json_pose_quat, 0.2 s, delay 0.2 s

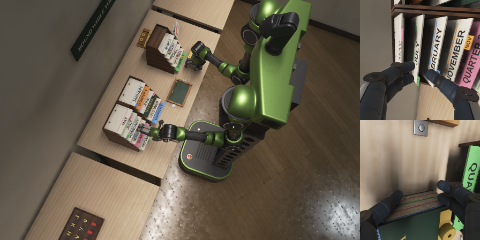R 367 -339 37, 38 5 -93, 92 11 38, 55, tips 0 -36 146, 12 35 147, -12 36 147. L 495 282 221, 91 -2 -42, -42 1 -91, 17, tips 0 18 146, 12 -16 147, -12 -16 147. Base. Camera 225 706 1723, 5 -35 -94, -94 -33 7
{"right": {"position": [0.367, -0.339, 0.037], "rotation": [0.127, 0.652, 0.733, 0.145], "gripper": 0.055, "thumb": [0.000, -0.036, 0.146], "index": [0.012, 0.035, 0.147], "middle": [-0.012, 0.036, 0.147]}, "left": {"position": [0.495, 0.282, 0.221], "rotation": [0.375, -0.590, 0.602, -0.385], "gripper": 0.017, "thumb": [0.000, 0.018, 0.146], "index": [0.012, -0.016, 0.147], "middle": [-0.012, -0.016, 0.147]}, "base": [0.000, 0.000, 0.000]}

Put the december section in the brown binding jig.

{"right": {"position": [0.365, -0.396, 0.037], "rotation": [0.129, 0.653, 0.732, 0.144], "thumb": [0.000, -0.037, 0.146], "index": [0.012, 0.036, 0.147], "middle": [-0.012, 0.035, 0.147]}, "left": {"gripper": 0.018, "index": [0.012, -0.017, 0.147], "middle": [-0.012, -0.017, 0.147]}}
